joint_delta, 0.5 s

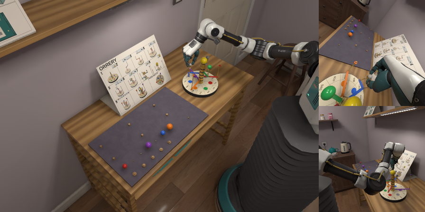R joints 26 54 94 71 -83 -24, 501 -454 988, 0 0 -100, 87 50 0, 9, tips 15 29 124, 15 62 126, 6 45 63, -10 42 56, -22 42 51. Torso joints 353. Base. Camera 706 677 1902, -2 -67 -75, -100 2 0

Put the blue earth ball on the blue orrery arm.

R525507508507475515501t500499500i500502500m500499510r500499506l501498508
